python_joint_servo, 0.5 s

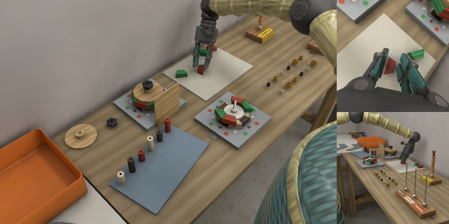R joints 104 -5 23 42 -1 -85 45, 905 41 55, -43 25 -87, 50 86 0, 32. Torso joints 586. Camera -131 351 865, 69 -11 -71, -18 -98 -2
arm.servo_j([1.820, -0.082, 0.408, 0.738, -0.017, -1.484, 0.793])
arm.gripper.move(0.032)
torso.move(0.586)

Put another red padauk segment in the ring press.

arm.servo_j([1.811, -0.083, 0.406, 0.735, -0.018, -1.479, 0.790])
